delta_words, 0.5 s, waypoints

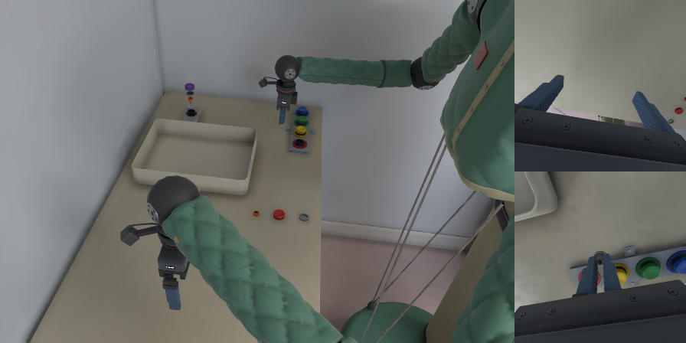R 134 917 1361, -1 100 0, 11 0 99, 11. L -113 727 516, 0 100 0, 12 0 99, 110. Base. Camera 1803, 3 65 76, 100 -4 0

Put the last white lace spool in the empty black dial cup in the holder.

R right 63 down 8 near 49 tipaway 0 close 11 L right 0 B500500500
